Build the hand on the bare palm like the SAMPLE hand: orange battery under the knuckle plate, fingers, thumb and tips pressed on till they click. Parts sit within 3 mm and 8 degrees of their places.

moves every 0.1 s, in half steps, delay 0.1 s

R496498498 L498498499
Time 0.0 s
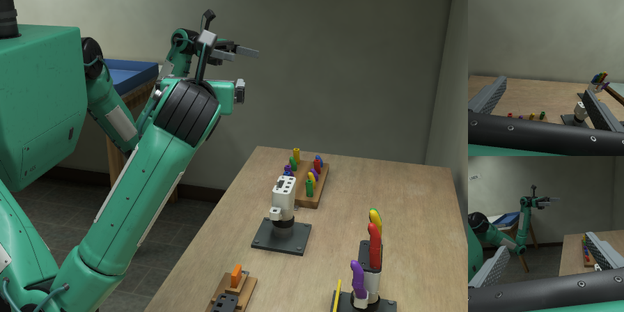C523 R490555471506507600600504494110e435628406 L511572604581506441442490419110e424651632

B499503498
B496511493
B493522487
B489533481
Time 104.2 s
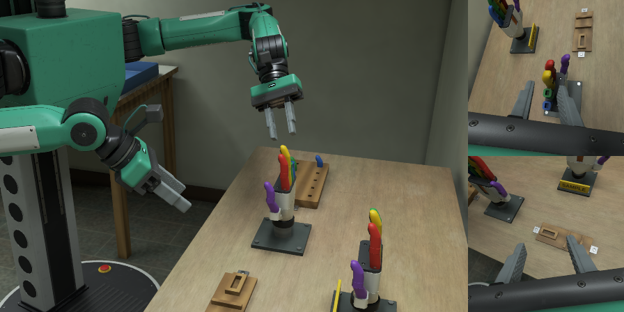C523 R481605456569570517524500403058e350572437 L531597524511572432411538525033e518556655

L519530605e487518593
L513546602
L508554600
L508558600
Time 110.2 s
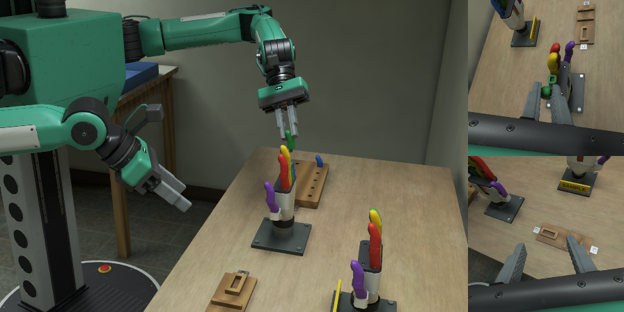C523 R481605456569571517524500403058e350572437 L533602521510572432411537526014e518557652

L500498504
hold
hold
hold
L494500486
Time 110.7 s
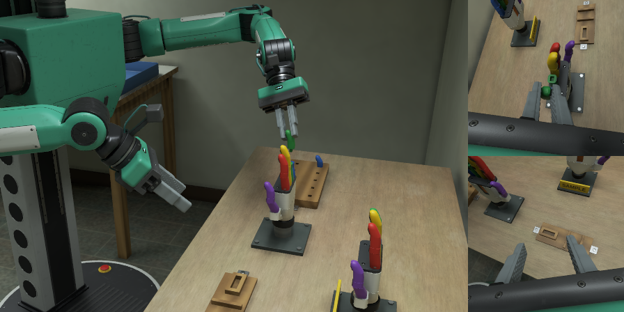C523 R481605456569571517524500403058e350572437 L533602521510572432411537526014e518557652

L490502468
L488506462e501498460
L489506469498502499500e501500464
L493506483
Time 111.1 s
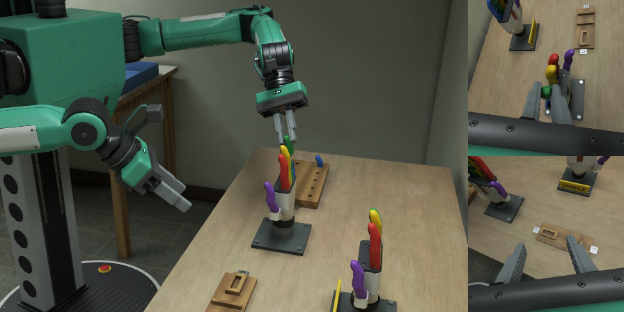C523 R481605456569571517524500403058e350572437 L531603513510572431411537526014e518557645

L496506495
L499508502
L499508502
L499510502
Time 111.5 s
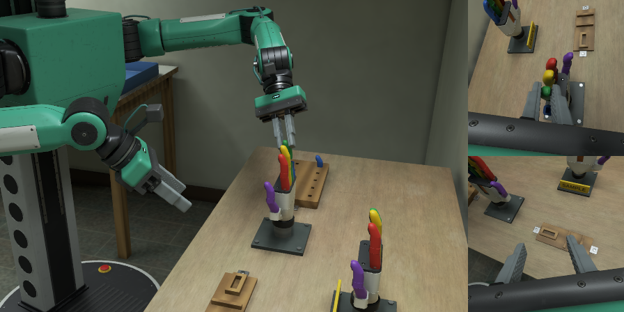C523 R481605456569571517524500403058e350572437 L531605513510572431411537526014e519558644

L499508502
L498506504
hold
hold
L498514504
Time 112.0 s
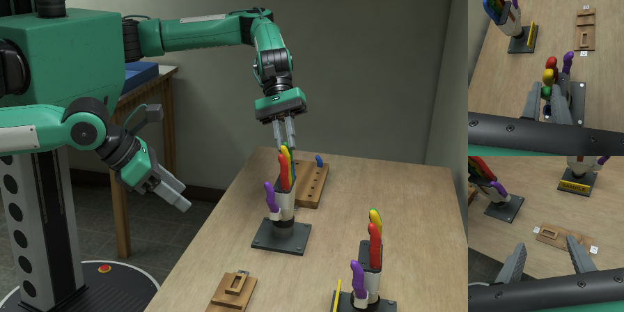C523 R481605456569571517524500403058e351572437 L531605513510571431411538526014e519558644

L498522504
L498526504
L498530504
L499532502
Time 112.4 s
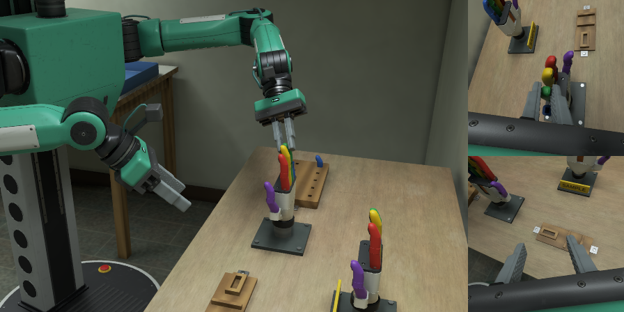C523 R481605456569570517524500403058e351572437 L531606513511570430411539525014e519560644

L499536502
hold
hold
L498522504
L498514504
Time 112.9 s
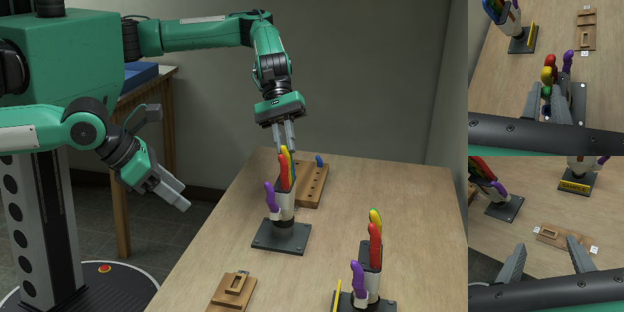C523 R481605456569570517524500403058e351572437 L531607513511570429412539525014e519560644

L498504504
L498496504
L498494504
hold
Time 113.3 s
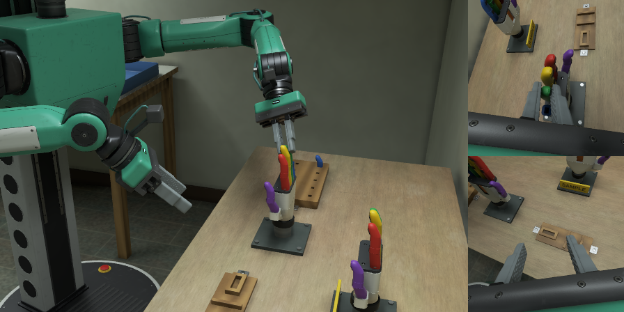C523 R482605456569571517524500403058e351572437 L531607513510572431411537526014e519560644

hold
hold
L498498504
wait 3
L498498504500500500519
